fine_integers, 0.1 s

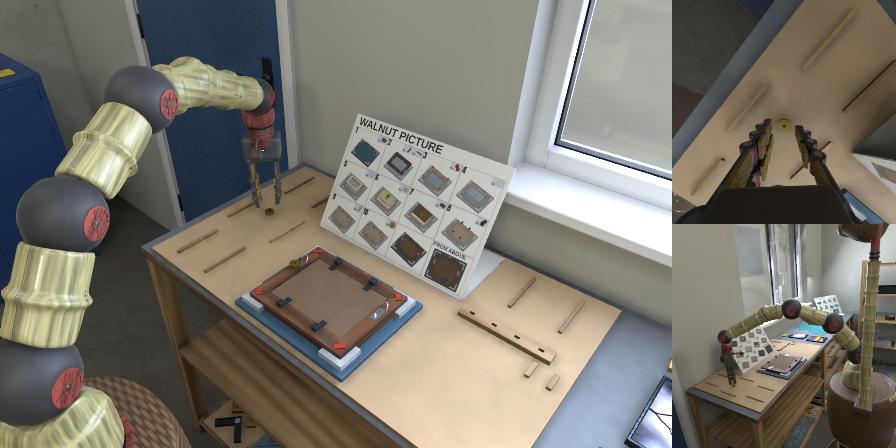R 721 288 848, 1 0 -100, 68 -73 0, 36. Camera -37 -628 1597, 61 54 -58, 66 -75 -2
72083,28801,84849,29216,11520,84,3560

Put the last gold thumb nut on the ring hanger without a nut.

72049,28833,84165,29216,11517,82,3561
